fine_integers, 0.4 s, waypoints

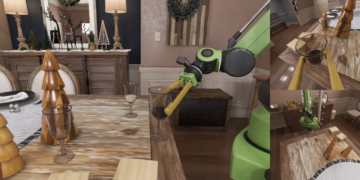R 317 340 163, 15 83 -54, 98 -18 0, 66. Camera -39 771 377, 72 -64 -27, -66 -75 -1
31730,34028,16284,-17843,-14938,-9745,6620

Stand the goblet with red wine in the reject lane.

32730,32530,16312,-17842,-14935,-9745,5724
